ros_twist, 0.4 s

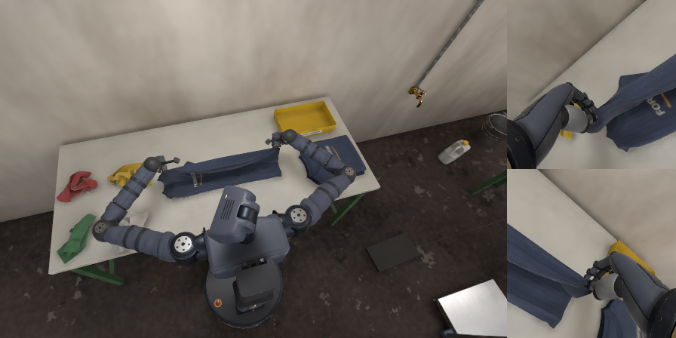R 548 -309 966, -10 0 -100, 100 2 -10, 0, tips 18 48 121, 25 58 126, 4 56 125, -13 51 122, -28 54 109. L 539 296 967, -10 0 -99, -99 -2 10, 0, tips 15 -44 122, 19 -58 125, 4 -57 124, -13 -53 122, -28 -55 109. Base. Camera -212 84 2170, 47 -17 -87, -26 -96 5

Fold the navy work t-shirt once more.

right_twist: {linear: {x: -0.041, y: 0.001, z: 0.052}, angular: {x: 0.00, y: 0.00, z: 0.00}}
right_gripper: {position: 0.000}
right_thumb: {thumb_x: 0.000, thumb_y: 0.000, thumb_z: 0.000}
right_index: {index_x: 0.000, index_y: 0.000, index_z: 0.000}
right_middle: {middle_x: 0.000, middle_y: 0.000, middle_z: 0.000}
right_ring: {ring_x: 0.000, ring_y: 0.000, ring_z: 0.000}
right_little: {little_x: 0.000, little_y: 0.000, little_z: 0.000}
left_twist: {linear: {x: -0.040, y: -0.001, z: 0.052}, angular: {x: 0.00, y: 0.00, z: 0.00}}
left_gripper: {position: 0.000}
left_thumb: {thumb_x: 0.000, thumb_y: 0.000, thumb_z: 0.000}
left_index: {index_x: 0.000, index_y: 0.000, index_z: 0.000}
left_middle: {middle_x: 0.000, middle_y: 0.000, middle_z: 0.000}
left_ring: {ring_x: 0.000, ring_y: 0.000, ring_z: 0.000}
left_little: {little_x: 0.000, little_y: 0.000, little_z: 0.000}
cmd_vel: {linear: {x: 0.000, y: 0.000}, angular: {z: 0.000}}
